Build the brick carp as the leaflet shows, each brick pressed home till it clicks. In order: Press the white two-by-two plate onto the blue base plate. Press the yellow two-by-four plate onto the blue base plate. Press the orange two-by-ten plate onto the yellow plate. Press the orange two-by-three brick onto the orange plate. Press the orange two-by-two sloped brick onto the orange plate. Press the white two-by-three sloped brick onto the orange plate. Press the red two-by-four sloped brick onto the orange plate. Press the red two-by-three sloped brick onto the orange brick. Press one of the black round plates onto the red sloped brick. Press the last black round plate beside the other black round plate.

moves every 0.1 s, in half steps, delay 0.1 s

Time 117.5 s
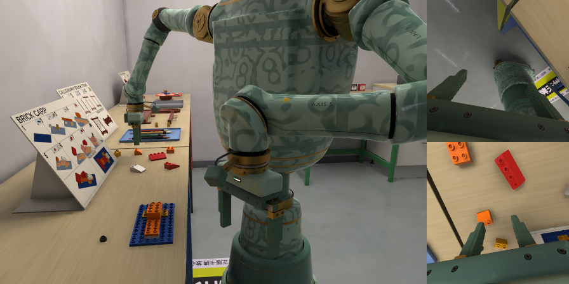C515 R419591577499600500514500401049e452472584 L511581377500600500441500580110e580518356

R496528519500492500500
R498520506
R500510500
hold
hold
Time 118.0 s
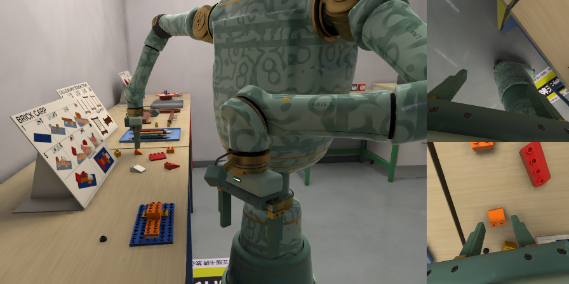C515 R418597580500600500519500402049e451476584 L511581377500600500441501580110e580518356

hold
R499510502
R499520502500502500500
R499526502
R499528502
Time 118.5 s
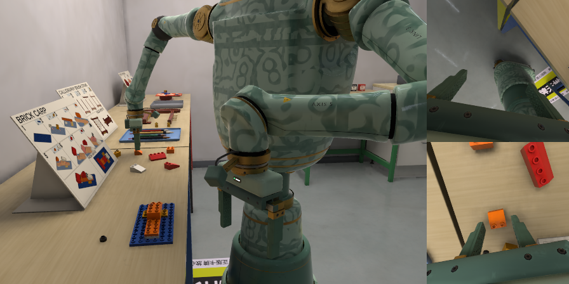C515 R418600581500600500518500402049e450480584 L511581377500600500441501580110e580518356

R500522500
R500514500
R500506500
hold
hold
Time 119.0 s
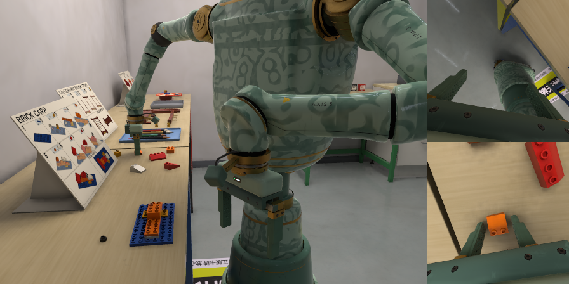C515 R418604581500600500518500402049e450483583 L511581377500600500441501580110e580518356

hold
R502500501500500500460
R502500501500500500460
R500500500500500500468
hold
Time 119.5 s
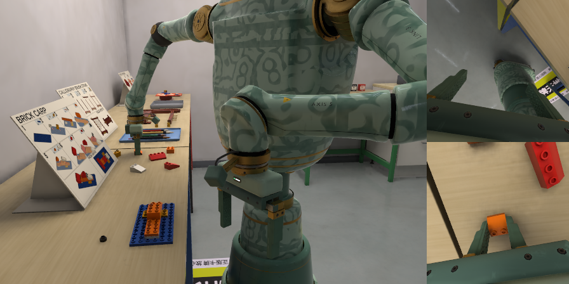C515 R418604581500600500518500402031e450483583 L511581377500600500441501580110e580518356

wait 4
R500480500
R501458498
R506434487500504500500
R510424468500510500500
R519444433500520500500
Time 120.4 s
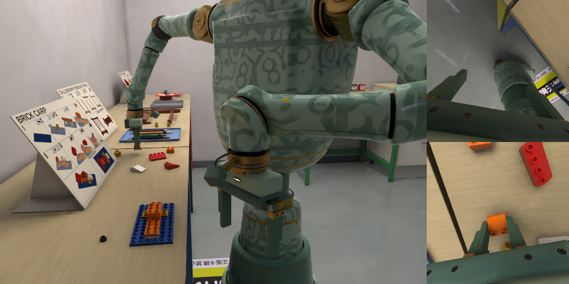C515 R418593579499600500516500401031e452471584 L511581377500600500441501580110e580518356

R528474403499530497500
R531492388498534499500
R533498385498534499500
R532500386500536500500
R532500386500536500500
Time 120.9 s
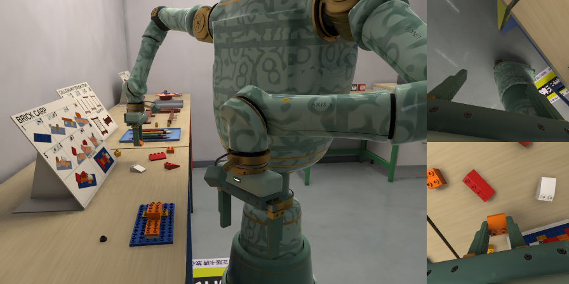C515 R425588555500600500491500400031e450470583 L511581376500600500441501580110e580518356

R531500388498536499500
R531500385498536499500
R532500386500536500500
R532500386500536500500e481598468
R531500388500534500500e479598454
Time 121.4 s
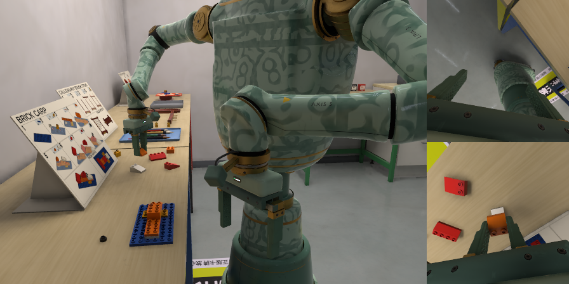C515 R435588521500600500455500411031e446495579 L511581377500600500441501580110e580518356

R531500388500534500500
R532502386500536500500
R531502388500536500500
R531500388500536500500
R531498388499534502500
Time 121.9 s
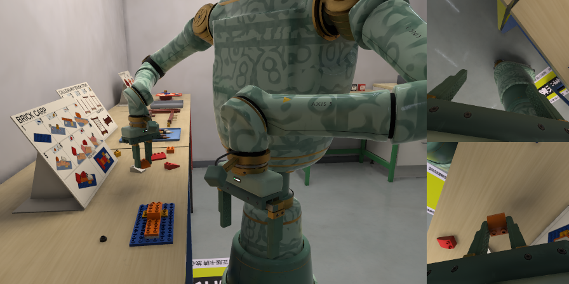C515 R443588492500600501431501428031e441516563 L511581377500600500441501580110e580518356

R533500389499534502500
R531500388500536500500
R531500388500536500500
R531498388499534502500
R531498388497534501500
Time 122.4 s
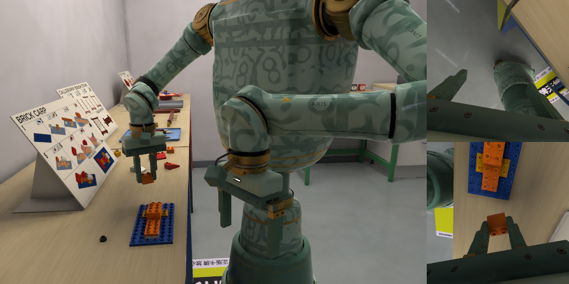C515 R451588462500600501411501454031e439532533 L511581376500600500441501580110e580518356

R532498391498534499500
R529500398498532499500
R525500408497530501500
R520508429497522501500e529510433
R514516451497516501500
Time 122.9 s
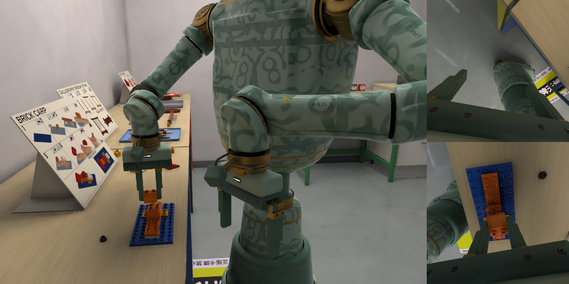C515 R460588431500600501401500485031e446536500 L511581376500600500441501580110e580518356

R507520476
R502520494
R499512502500500500500
hold
R499500502
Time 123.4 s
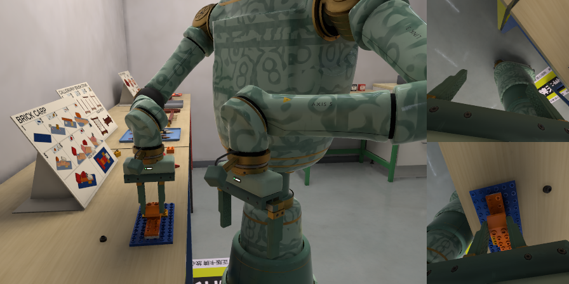C515 R461592426500600500400500490031e449537497 L511581376500600500441501580110e580518356

hold
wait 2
R500504500
R499508502
R501514503
R499520504
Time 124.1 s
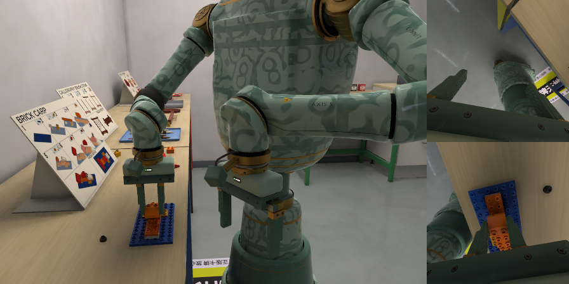C515 R461594426500600501401500490031e449538497 L511581376500600500441500580110e580518356

R501520503
R501516503
R500510500
R500508500
R500510500
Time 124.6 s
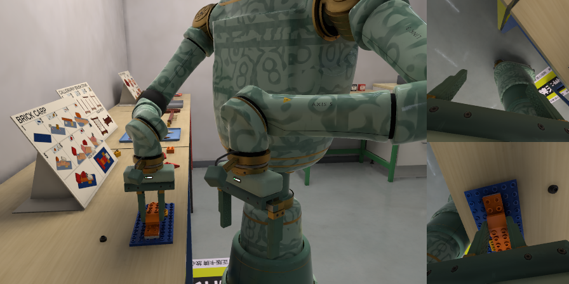C515 R461598426500600501401500490031e450539498 L511581376500600500441501580110e580518356

R502514501
R502518501
R502520501
hold
hold
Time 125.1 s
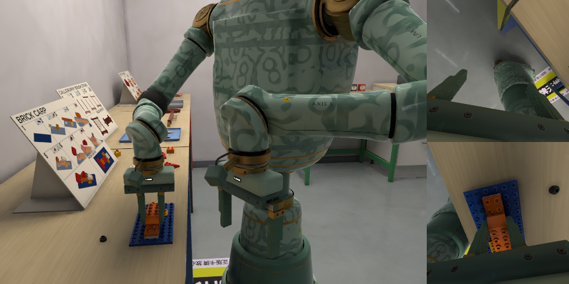C515 R461599426500600501401500490031e451539497 L512581377500600499441501580110e580518356

hold
R502510501
R502504501500500500511
R502502501
hold
hold
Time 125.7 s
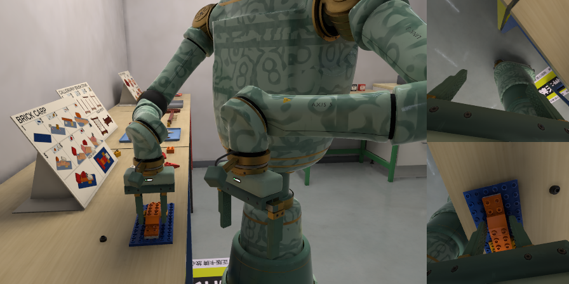C515 R461599426500600501401500490042e451539498 L511581376500600500441500580110e580518356

R500494500
R500478500
R497462508498504499500
R487460540500524500500
R478468577500544500507
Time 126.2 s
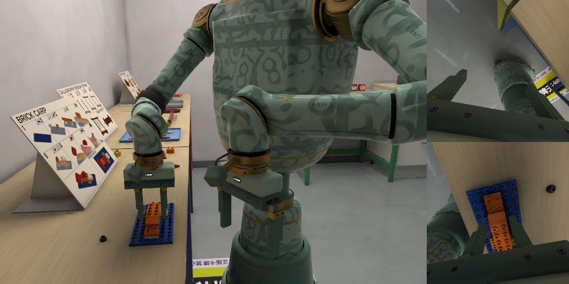C515 R461594428500600500400500493042e447538501 L511581376500600500441500580110e580518356

R470482603500558500500
R466494613501566498500
R464500619501568498500e489492619
R464500619501568498500
R464500619501570498500
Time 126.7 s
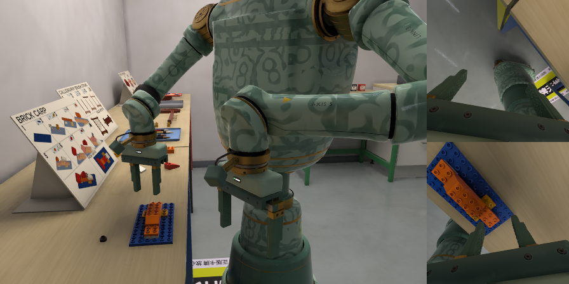C515 R452590456500600500413500549049e442535532 L511581376500600500441500580110e580518356

R464502619500570500500
R465502617502566501500
R464500616503566499500
R464498616501568498500
R464500616500568500500
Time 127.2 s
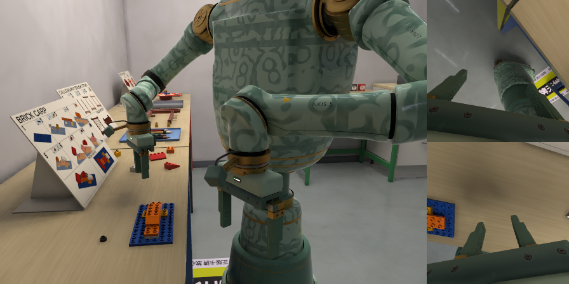C515 R441590488501600500461500592049e444520563 L511581376500600500441500580110e580518356

R464500619500568500500
R464498616500568500500
R465498607500562500500
R469502598500556500500
R478512575500542500500
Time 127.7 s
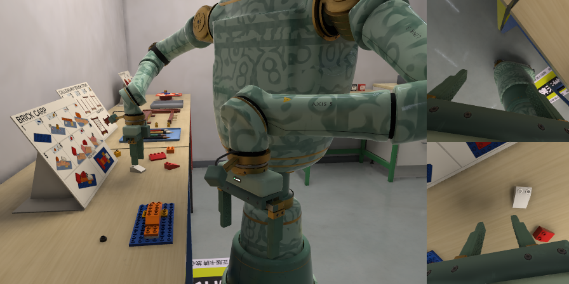C515 R432591519501600500522500598049e447495580 L511581377500600500441500580110e580518356

R486522549500528500500
R493526524500514500500
R498522506
R500512500
hold
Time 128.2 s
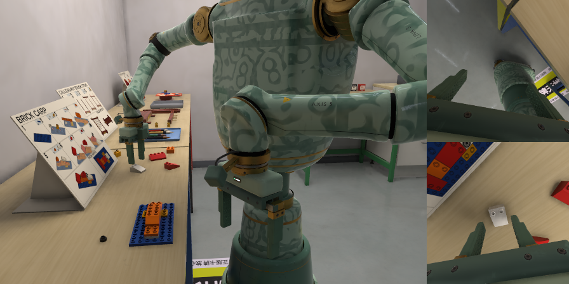C515 R429596528501600499539500592049e448494580 L511581377500600500441501580110e580518356

hold
R502510501
R502522504500498500500
R502528504
R501528503500498500500
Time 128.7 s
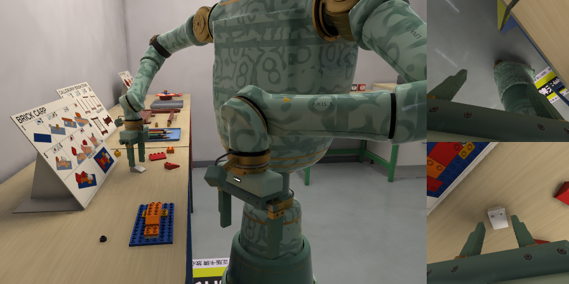C515 R429599529501600499538500592049e448496580 L511581376500600500441501580110e580518356

R500522500
R500514500
R500508500
hold
hold
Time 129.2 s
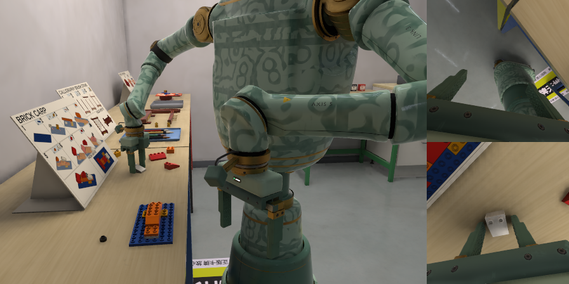C515 R429604529501600499538500593049e448500579 L511581377500600500441501580110e580518356

R500498500500500500460
R500498500500500500460
R500498500500500500460
R500500500500500500490
R500500500500500500490
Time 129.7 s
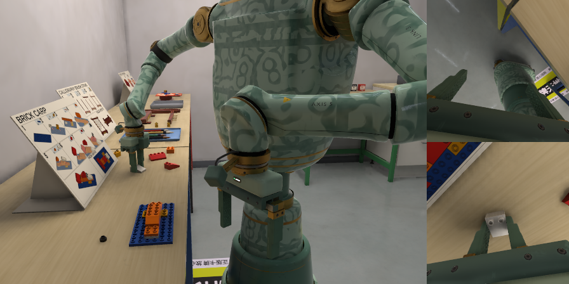C515 R429604529501600499538500593031e448500579 L511581377500600500441501580110e580518356

R500500500500500500490
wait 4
R502480501
R503458499
R505434489500492500500
R511422474500480500500
R523442443500458500500
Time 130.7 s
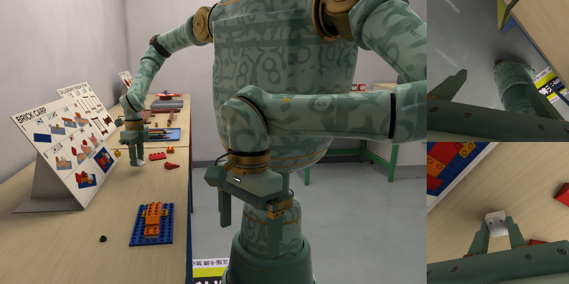C515 R429596528500600499536500593031e448493580 L511581377500600500441501580110e580518356

R532476415501438498500
R536494401501430498500
R538498400500428500500
R536500401500428500500
R536500401500428500500
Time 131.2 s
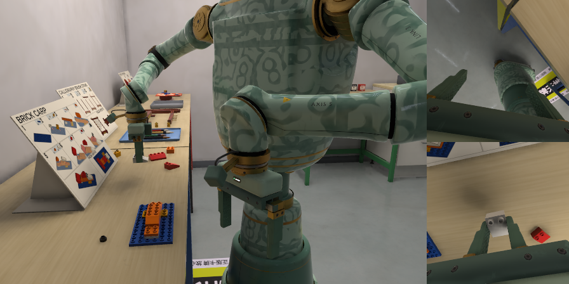C515 R438588504501600500475500597031e445513570 L511581377500600500441501580110e580518356

R538500400500428500500
R536500401499430502500
R536500401499430502500
R536500401500430500500
R536498401500428500500
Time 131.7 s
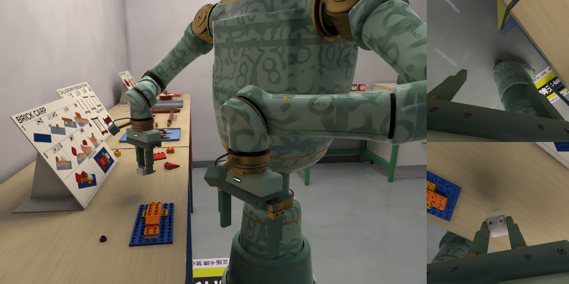C515 R448588476500600500419500559031e442531546 L511581377500600499441501580110e580518356

R535498403500430500500
R534500412500436500500
R529502423500444500500e511522418
R523508438500454500500
R516514455497468501500
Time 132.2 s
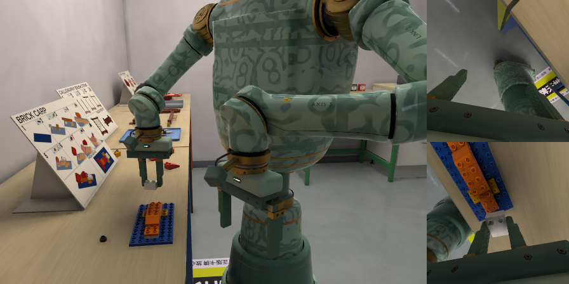C515 R457588452500600501400500502031e443538521 L511581376500600500441501580110e580518356

R509518477497484501500
R503518495
R501512503
R501504503
R500498500500500500500
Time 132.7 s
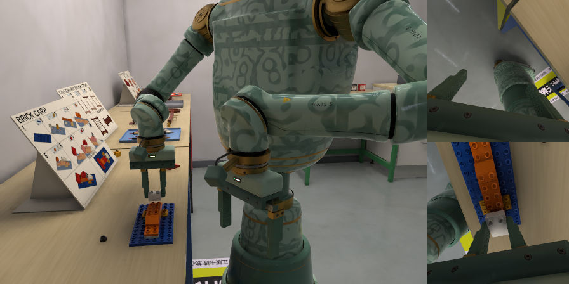C515 R459592448500600500400500491031e445539519 L511581377500600500441501580110e580518356

R500498500
hold
R499504502
R500508500500498500500
R499514497
